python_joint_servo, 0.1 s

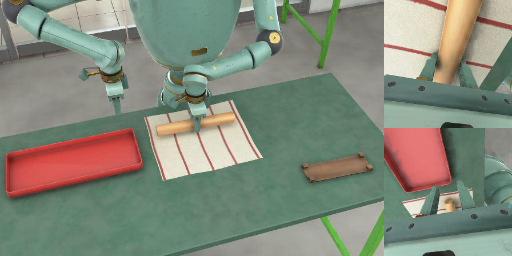R joints 97 86 -118 138 -135 86 -54, 279 -344 142, 0 0 -100, -99 10 0, 36. L joints 56 -3 -90 81 84 -105 23, 333 -90 20, 0 0 -100, -99 12 0, 40. Torso joints 379. Base. Camera 1360 -516 1104, -66 27 -70, 37 93 0
right.servo_j([1.690, 1.494, -2.065, 2.402, -2.360, 1.502, -0.944])
right.gripper.move(0.036)
left.servo_j([0.975, -0.060, -1.575, 1.422, 1.465, -1.829, 0.393])
left.gripper.move(0.040)
torso.move(0.379)
base.move(0.000, 0.000, 0.000)

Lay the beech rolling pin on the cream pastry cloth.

right.servo_j([1.691, 1.496, -2.063, 2.405, -2.360, 1.505, -0.945])
left.servo_j([0.976, -0.062, -1.574, 1.419, 1.476, -1.833, 0.394])
left.gripper.move(0.058)
